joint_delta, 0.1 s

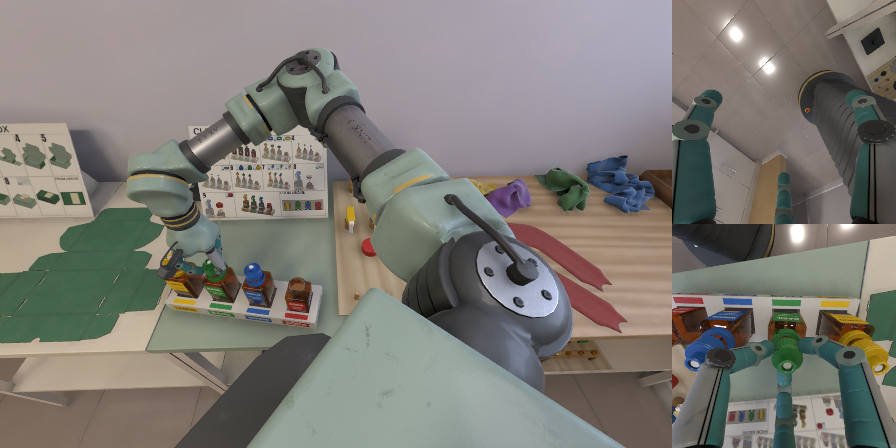R joints 101 31 -115 103 -109 83 -137, 493 -154 163, 0 -1 -100, 100 3 0, 30, tips 0 -21 146, 24 13 146, -18 11 146. L joints 138 85 -112 124 -126 141 -73, 304 430 348, 0 0 -100, 50 -87 0, 142, tips 0 82 147, 71 -41 147, -71 -41 147. Torso joints 425. Base. Head -52 47. Camera 74 -61 659, 41 -54 -74, -79 -61 0

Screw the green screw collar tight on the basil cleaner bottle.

R474511540499469539854485t500507497i491496497m508494496 L500500500500500500500500 B500500500 E501500
